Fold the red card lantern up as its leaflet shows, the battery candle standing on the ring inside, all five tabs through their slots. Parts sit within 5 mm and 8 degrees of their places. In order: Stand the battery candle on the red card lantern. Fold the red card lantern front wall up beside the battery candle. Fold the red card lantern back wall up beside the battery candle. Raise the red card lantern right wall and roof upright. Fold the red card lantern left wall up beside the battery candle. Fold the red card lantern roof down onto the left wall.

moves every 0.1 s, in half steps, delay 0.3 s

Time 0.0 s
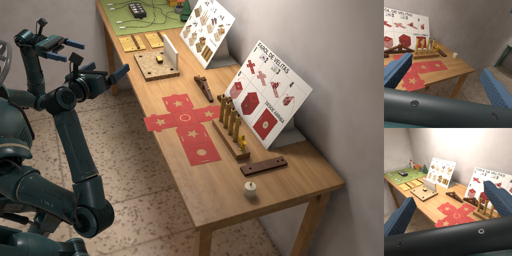C540 R445641487540508591590480462110e443694393 L396671562595506468468494405110e336743584

hold
B502502499
B508507496
B516513492
B523520489
B529525486
B534529483
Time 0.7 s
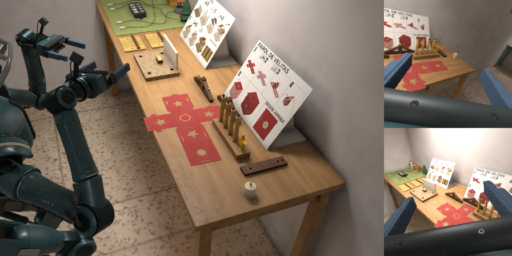C540 R446641488541507591590480461110e443694394 L397671564594506467468494406110e337743586

B538532481
B540533480
B539533480
B538532481
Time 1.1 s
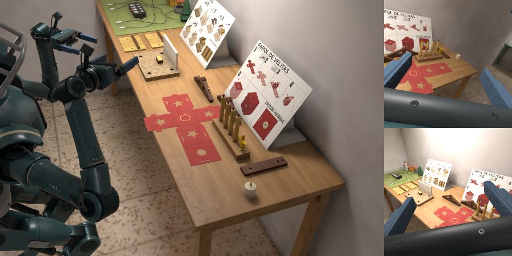C540 R452641500545508589588480457110e445694405 L406671577593506463463494407110e346743600

B535530483
B530526485
B524520488
B517514492
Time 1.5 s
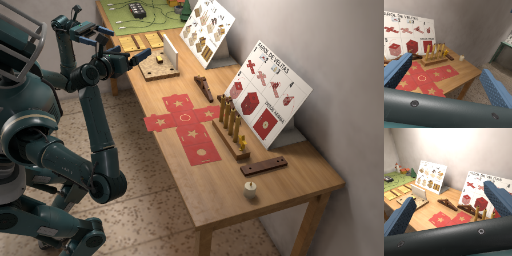C540 R460641514550508586585480452110e448694420 L420671594590506458458494409110e361743621

B509508495
hold
hold
hold
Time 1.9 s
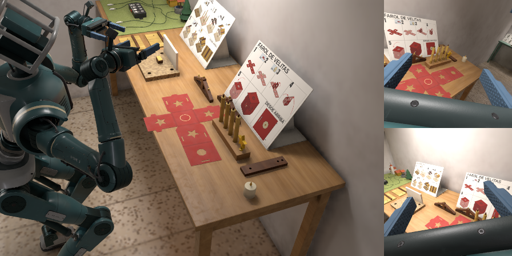C540 R466641522553508585584480449110e450694429 L428671603589506455455493411110e371743633

hold
hold
hold
R529530482498508505466
R557560466499518510500
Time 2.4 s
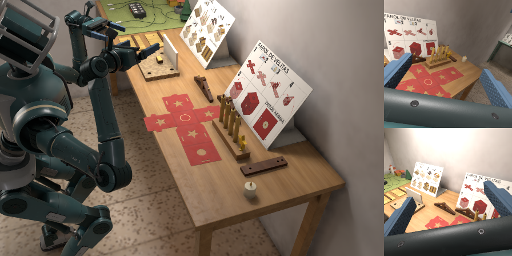C540 R466641522553508584584480449110e450694429 L427671603589506455455494411110e371743634

R568574458500522512500
R566572458498522513500
R568572458498522513500
R568572458497522511500
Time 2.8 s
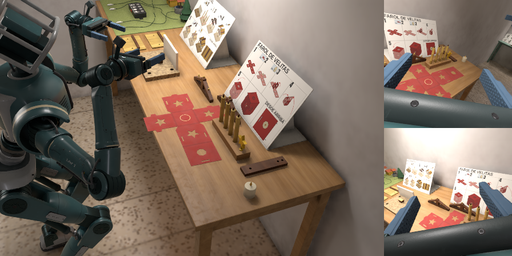C540 R472647518558510581581483444096e446698424 L427671603589506455455494411110e371743634

R565572457497520511500
R565572457498522513500
R567572456498522513500
R567572456498522513500
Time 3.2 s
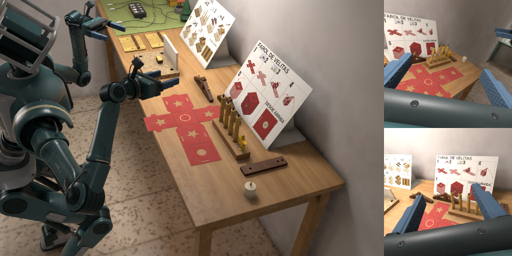C540 R486663509569517570572489432076e433700413 L428671603589506455455494411110e372743634

R565572457498522513500
R565574457498522513500
R565574457498522513500
R565572457498522513500
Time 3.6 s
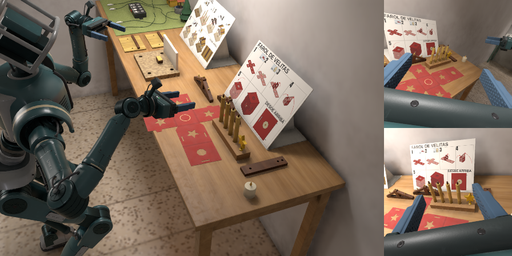C540 R502681499578526557560494420076e424695407 L427671603589506455455494411110e371743634

R565572457498522513500
R564574455498522513500
R562574456498520513500
R563572458498522513500
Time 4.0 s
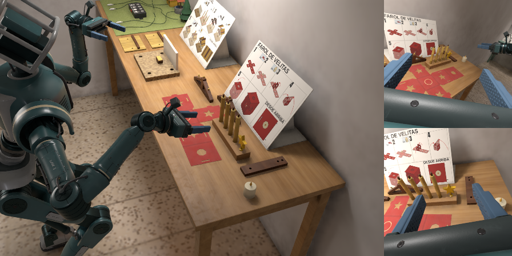C540 R516697489583534543547498412076e426697408 L427671603589506455455494411110e371743634

R563572458497522511500e527540524
R562572456497522511500e529534527
R562570456498522513500
R563570458498522513500
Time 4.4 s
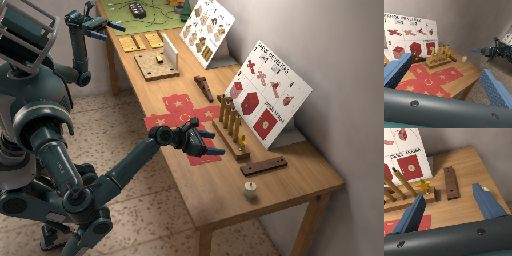C540 R530713480586543529532500405076e431705411 L428671603589506455455494411110e371743634

R562572456497522511500
R557566459499520510500
R535542476499512507500
R511514491
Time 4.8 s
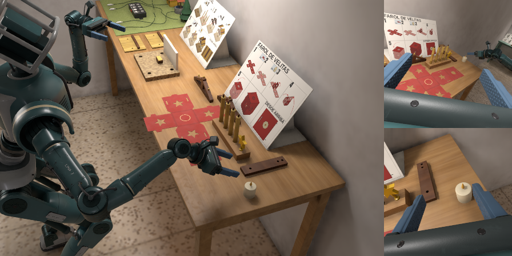C540 R544729471585551514517500401076e437713418 L428671603589506455455494411110e371743634

hold
hold
hold
hold
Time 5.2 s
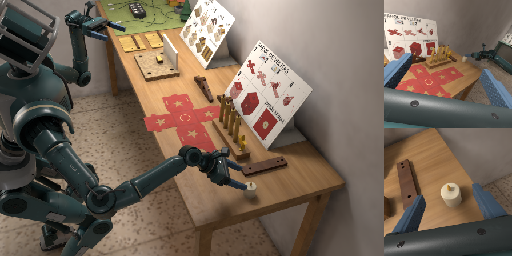C540 R550736466583555508509500400076e441718423 L427671603589506455455494411110e371743634

R517524502
R534550504
R541558504
R538548502499502498500
R533540502
R530534504
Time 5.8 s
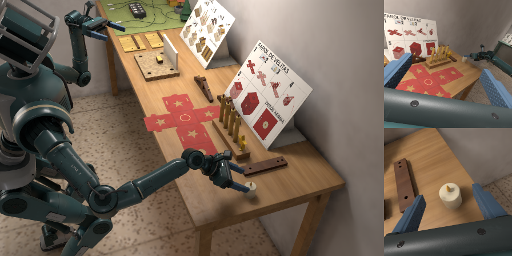C540 R554741466583555508509500400076e442721426 L427671603589506455455494411110e371743634

R517520502
R505506502
hold
R500500500500500500460
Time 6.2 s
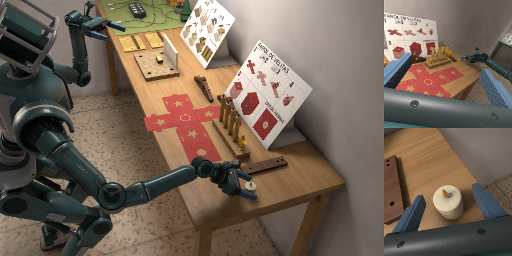C540 R561751467584554507509500400076e446725434 L428671603589506455455494411110e371743634

R500500500500500500460
R500500500500500500460
hold
hold
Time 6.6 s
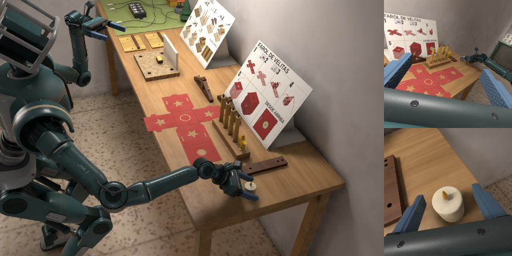C540 R562752467584554507509500400076e447725434 L428671603589506455455494411110e371743634

hold
hold
hold
hold
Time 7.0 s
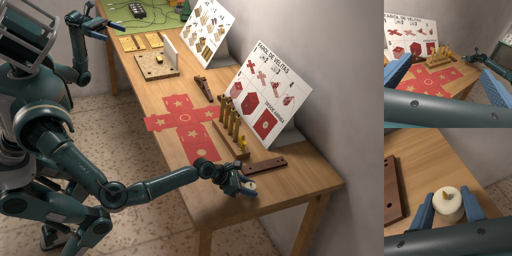C540 R562752467584554507509500400041e447725434 L428671603589506455455494411110e371743634

hold
R483474530 L520530498503494514500
R466448562 L540562494507488526500
R458442576498496501500 L545574495509486532500
R458452581500492500500 L545574495509484532500e498494505
R456466586500488500500 L545574495509484532500e506492503
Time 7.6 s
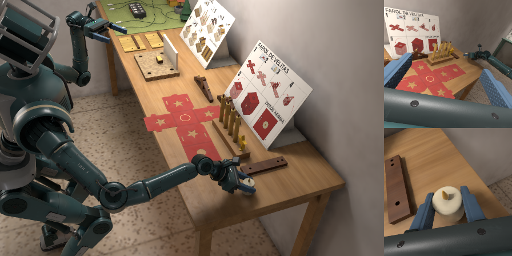C540 R559748472584554507509500400041e447725434 L431676603589513457458492410110e371743634

R455478592500484500500 L544574493509486532500e510490501
R452488595500478500500 L543572494510486534500e515486503
R451496596500476500500 L541572495509484532500e520488498
R449500597500474500500 L541572495509484532500e524490494
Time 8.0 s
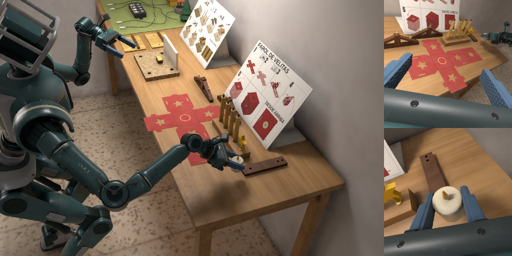C540 R550739489583554512515499401041e448725436 L441692602588537469471490405110e370742635

R450502599500474500500 L543570494509486532500e528486493
R450500599500474500500 L542570493509486532500e525474504
R450500599501474502500 L540570494509486532500e521464513
R449500597500474500500 L539570496509486532500e525462509
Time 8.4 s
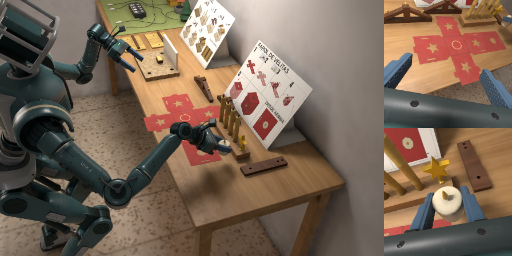C540 R539738510580554527533499405041e449727439 L450707601579559482485491402110e374740635

R449500597500474500500 L540570494509486532500e532464500
R447500598500474500500 L539570492509486532500e539468492
R449498597500476500500 L536564494509486529500e539472487
R450502595500476500500 L521538497505492518500e525484491
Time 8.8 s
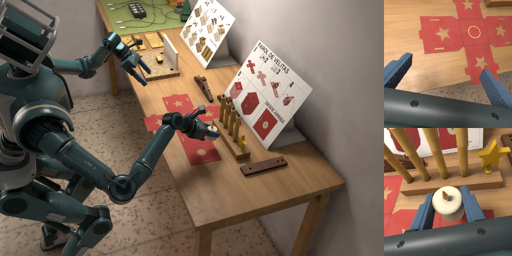C540 R528738531573554542550499413041e451729446 L459723599564577494497495400110e380733636

R450504592500478500500 L508512498e508492498
R453512584500482500500 L500500500500500500500
R458518576500486500500
R465526568
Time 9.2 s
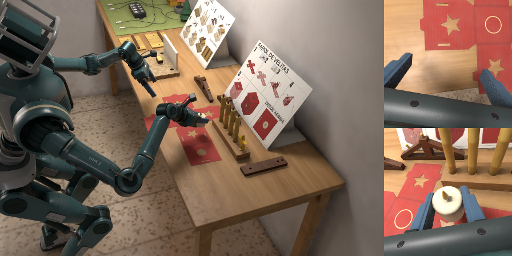C540 R517738552564554554565500424041e454731456 L465734598549587503505500400110e387728634

R466532562500496500500
R469536559
R472536552e493516541
R484522532e497508523
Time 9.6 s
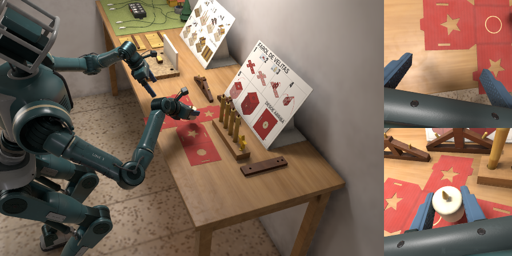C540 R509741567559554559571500429041e454735466 L465734598550587503505500400110e387727634

hold
R498500501
hold
hold
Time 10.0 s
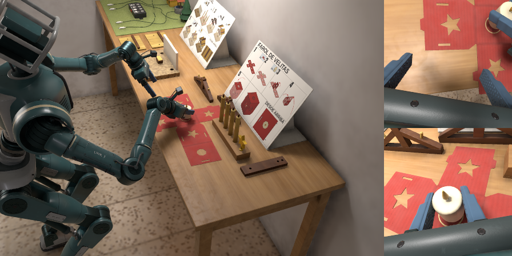C540 R503748577559554560571499430041e453738474 L465734599550587503505500400110e387727635

R496504500
R491510500
R493512499
R497512499
hold
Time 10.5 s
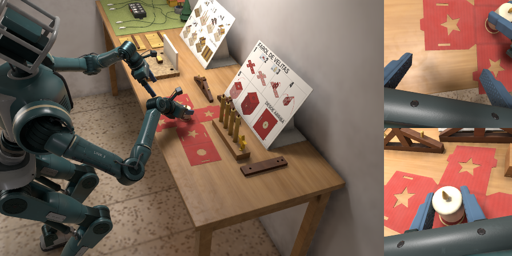C540 R502749577559554560571500430041e453738474 L465734598550587503505500400110e387727635

R500504500500500500524
hold
hold
hold
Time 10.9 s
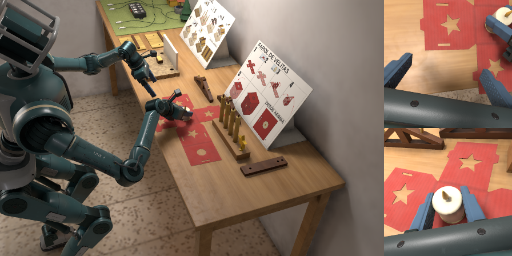C540 R501751577559554560571500430041e452739474 L465734598550587503505500400110e387727635

hold
hold
hold
hold
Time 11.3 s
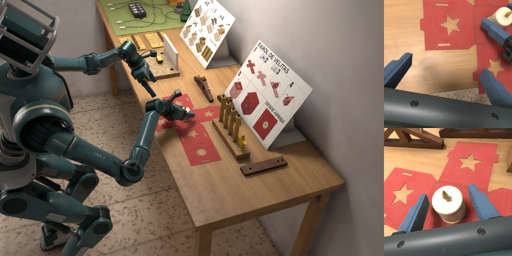C540 R502751577559554560571500430065e452740474 L465734598550587503505500400110e387727635

R481470478505506504500
R462444457511510508506
R461444446516514512500
R469462444518516513500
R475478443521518513500
R479488441523522517500 L502502495499498503500
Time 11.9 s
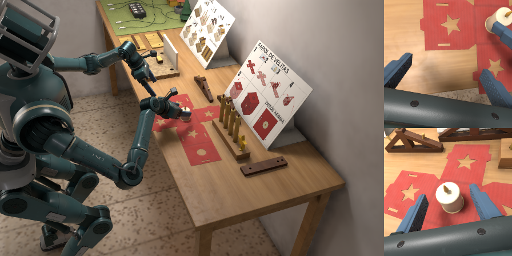C540 R496743571560553560568506427071e451740470 L465734598550587503505500400110e387727635

R480492440523522517500 L512512473498494513500e529480486
R482494439523522517500 L525522447495490524500e553458472
R482496439523522517500 L529526433494486531500e564450459
R483498441525522516500 L527526434494486531500e563448453
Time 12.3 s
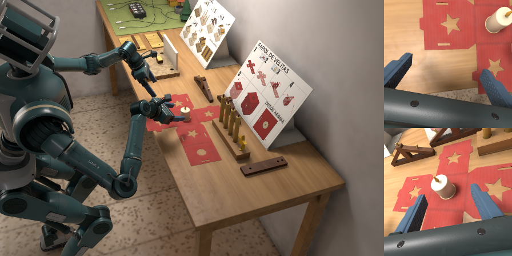C540 R491739559563551559555526420071e447743461 L466734598548588503507500400110e387727634

R484500443522520515500 L527526434496486530500e561448445
R487504443519518514500 L528526436495486528500e556458437
R497514445516516512500 L526530440495488528500
R503520452514512508500 L524536445494488526500
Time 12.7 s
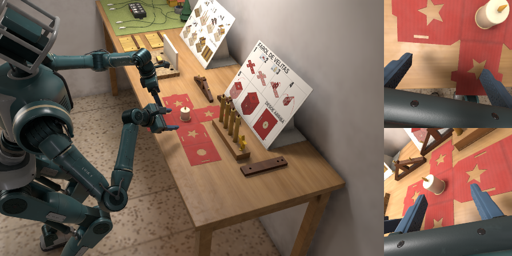C540 R487738546566548558537546419071e440747451 L472740584528596503517499401110e400718626

R505514472 L521544452495490524500
R501506490 L515546462496492518500
L509530479499494510500
L503510494499498503500
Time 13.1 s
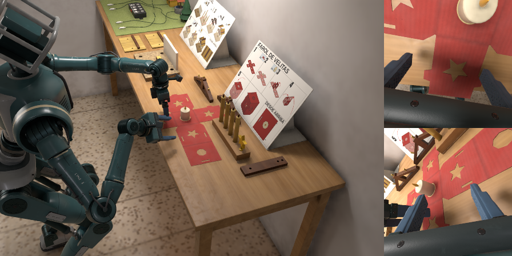C540 R486740536568547556525557422071e432749441 L477746573509600502526499403110e411711611

hold
L500500500
L500502500
L498510501
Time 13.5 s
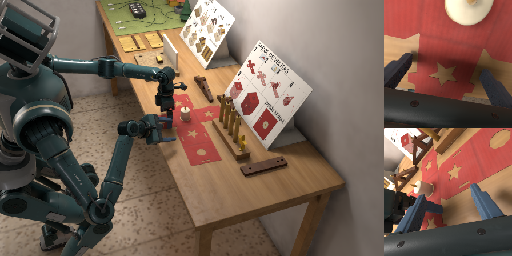C540 R487741534568547556525557422071e431748439 L479752568500600500530500405110e414712602

L499518503501500497500
L501518502
L500514500
L500510500
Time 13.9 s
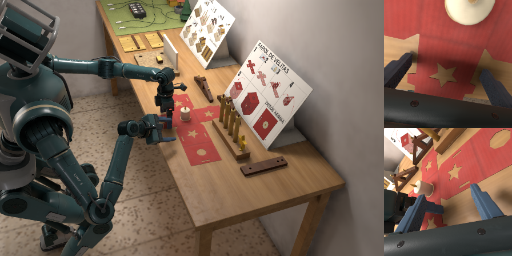C540 R487741534568547556525557422071e431749439 L479754568500600500530500404110e414712603

hold
L500510500498500501479
hold
hold
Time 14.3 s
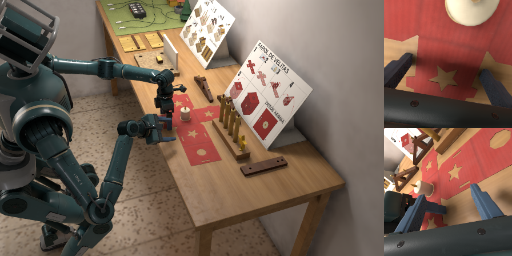C540 R487741534568547556525557422071e431748439 L479755568501600501530501404110e413713603

hold
hold
hold
hold
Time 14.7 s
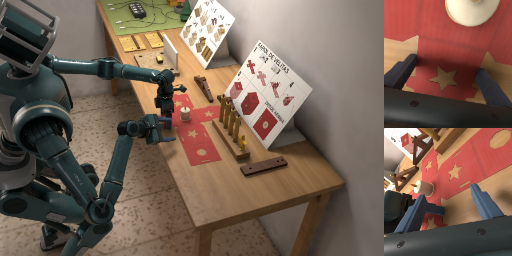C540 R487741534568547556525557422071e431749439 L479755568501600501530501404096e414713603

hold
L500504500
L500498500497500499500
R504506500 L500492500494500497500
R507510501 L500488500491500496500
R508512502 L500484500490500494500
R508512502 L500482500491500491500
R507512501 L501482502491498491500
R507512501 L500482500490498494500
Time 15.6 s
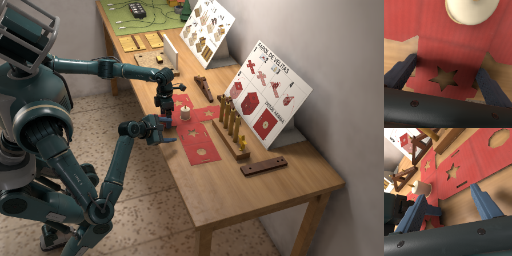C540 R487742534568547556525557422071e431749439 L479754568503600498530497405096e413714605

R507512501 L500486500491500496500
R507512501 L500490500493500495500
Re503496496
L500498500
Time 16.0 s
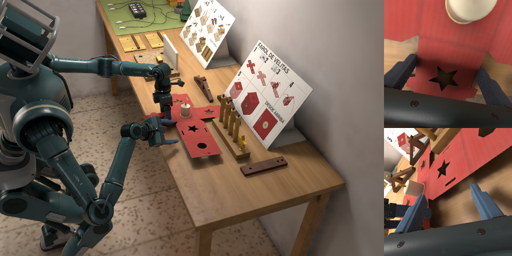C540 R489744535568547556525557422071e430749439 L479750568508599490530488405096e411714609

R500500500
hold
hold
R508500502
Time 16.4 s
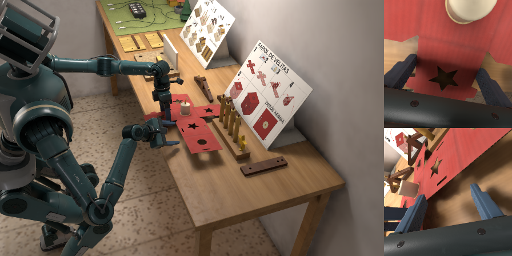C540 R490746535568547556525557422071e430749439 L479749568510599487529485406096e410715611

R516500505501502502500
R525500509
R531498510
R522490511
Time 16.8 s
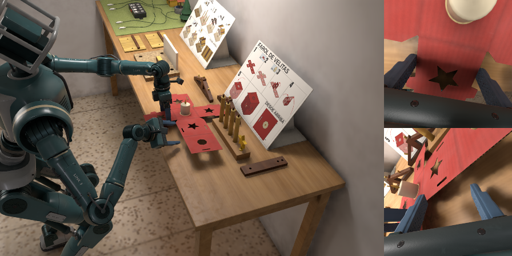C540 R491746535568547556525557422071e431749439 L479749568510599487530485406096e410715611

R509482509
R509474511 L500506500503500501500
R513470516500500500480 L500512500507500505500
R519468517 L500518500511502508500
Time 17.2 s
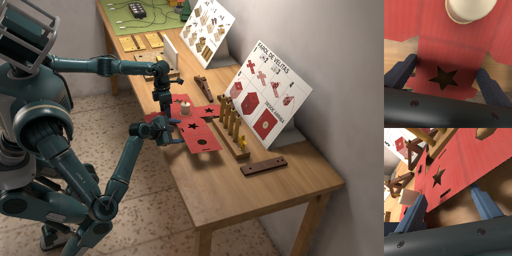C540 R496745537568547556524558422071e434749443 L479749568510599487530485406096e410715611

R521466518500500500460 L499518498511502508500
R526468518 L499518498511500508500
R526472518500500500464 L498518501511502508500
R521480513 L500512500507502505500
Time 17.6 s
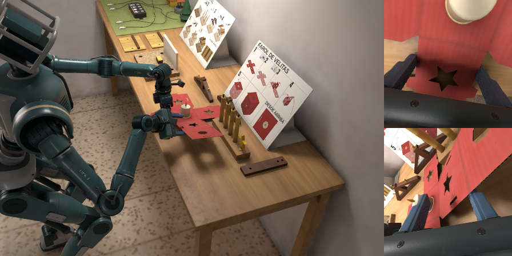C540 R499738541568547556524558422057e438748447 L479752568506600493530491405096e411714608

R515484510 L500508500505502504500
R510490506 L497510499
L498508501501502502500
hold
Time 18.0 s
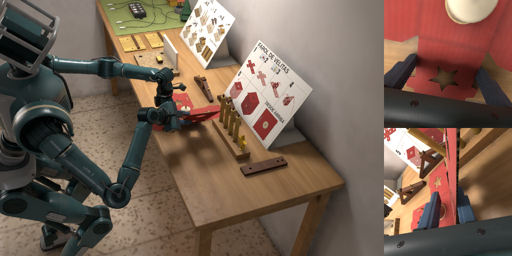C540 R504733544568548556523558422021e443745453 L480754568503600500531499405096e413713604

R500500500500500500484
hold
hold
hold
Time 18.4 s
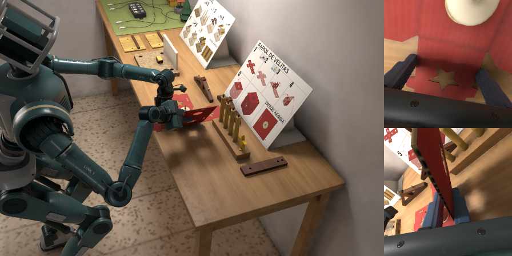C540 R505732545568547556523558422015e444745454 L479755568501600501529500404096e414713603

hold
hold
L500502500500500500514
hold
hold
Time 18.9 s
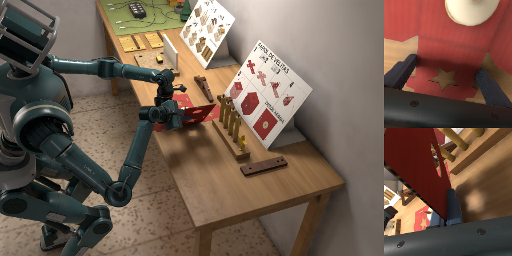C540 R505732545568547556524558422001e444745454 L479755568501600501529500404096e413713603

hold
R499498503496500497500 L498490501498502497460
R497494506491500496500 L494470501499506489460
R495490512486500496500 L487460498497512483460
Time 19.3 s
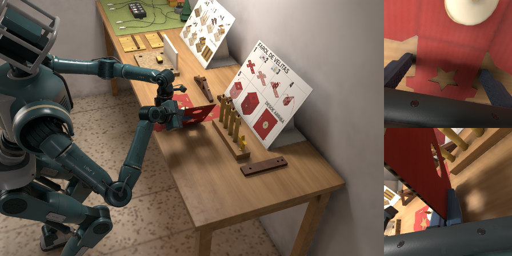C540 R505732545568547556524558422001e444745454 L479755568501600501529500404110e414713603

R495488519481500495500 L478468494497516479460
R494488522476500493500 L471482493497520474460
R489488522474500494500 L464490493496522472460e465532552
R487490518476498493500 L459494493496522472460
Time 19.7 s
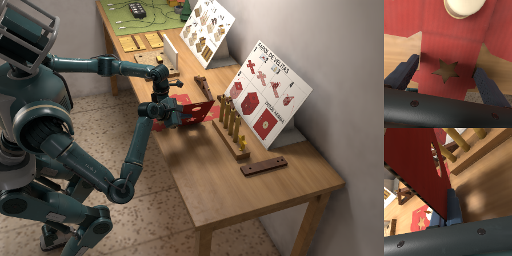C540 R504731546569549553525553419001e446743457 L478750568508600500525498403089e412713608

R485494515480496493500 L458496491496522472460
R486496508485494497500 L458494491496522472460
R489494501489492501500 L457494489496522472460
R494494497493490504500 L457494489497522470464
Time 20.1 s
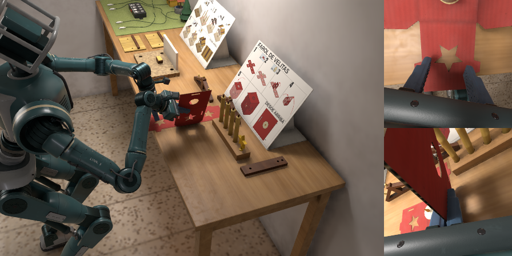C540 R502728551572554543528534410001e451739464 L469747566530595494506492401049e404719619

R496494493494488506500 L457496489497522470500
R496496493495486507500 L458494491496522472500
R497496495497484506500 L457494489496522472500
R498496497497486506500 L457494489496524472500
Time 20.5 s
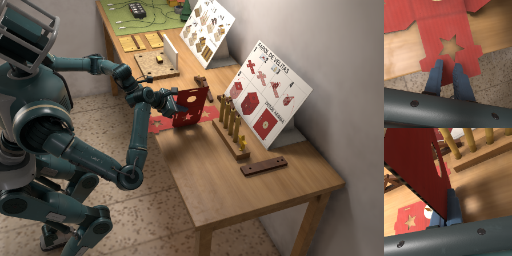C540 R500727551569558544534527410001e453736465 L460746563548586485487490401013e395724629

R499494498496488505500 L457494489498524471500
R501494502496490505500 L462498489498522471500
R502496503497492506500 L466506489497520474500
R504496503497496506500 L476518490496518477500
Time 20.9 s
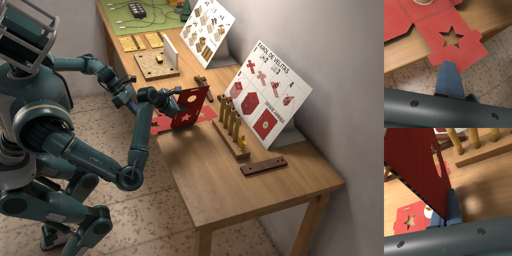C540 R499726550561562549542526413001e454734463 L451744561562574473468492406000e383728637

R505496504496498505500 L487528493495516480500
R505496504494498506500 L494528494497510486500
R506498503494500506500 L498516497499504494500
R506496503
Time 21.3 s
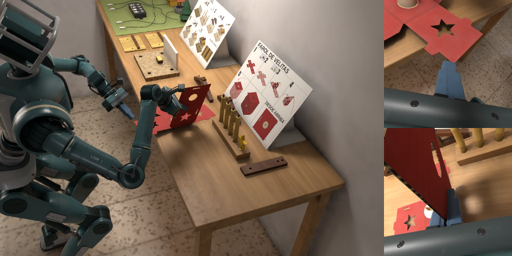C540 R500725550556566550545526415001e455732463 L444747559570561462454498411000e370733642

hold
hold
hold
L503508494502500499500
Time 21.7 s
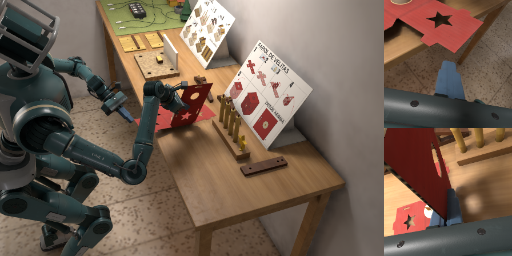C540 R501725551554569548545524414001e457730466 L444750558571557459451499413000e365735643

L507516484
L515514478
L519504473
L514492481
L505484493
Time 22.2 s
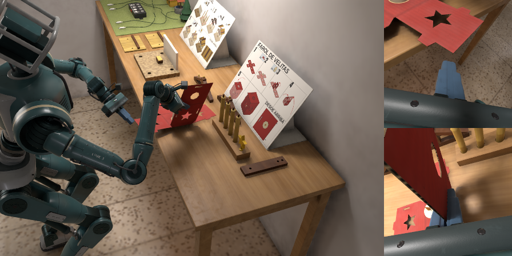C540 R501725551554569548545524414001e457730466 L444751557571557460451500413000e366737641

R497502499 L505472502
R495504496503500496500 L512462505e522474506
R493506495506500494500 L518458508
R492506493508500493500 L525456511
